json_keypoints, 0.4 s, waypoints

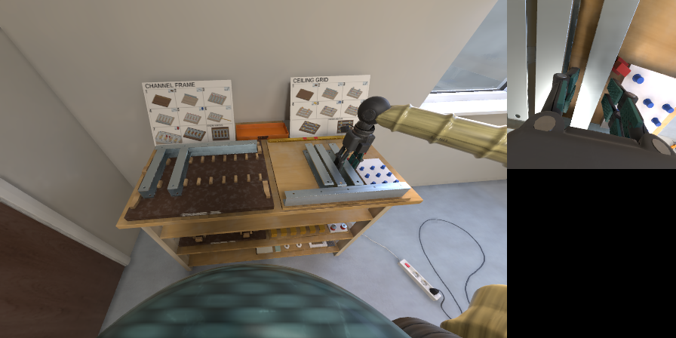R 641 -387 63, -1 -1 -100, 9 -100 1, 51. Base. Head 0 46. Camera 131 -1 553, 70 0 -72, 0 -100 0
{"arm": {"points": [641.8, -385.8, 183.3, 637.4, -351.8, 63.0, 643.9, -422.1, 63.6]}, "base": [0.0, 0.0, 0.000], "head": [0.000, 0.800]}

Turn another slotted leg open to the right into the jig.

{"arm": {"points": [640.8, -385.5, 182.6, 638.7, -371.4, 62.5, 641.5, -401.9, 62.7]}}
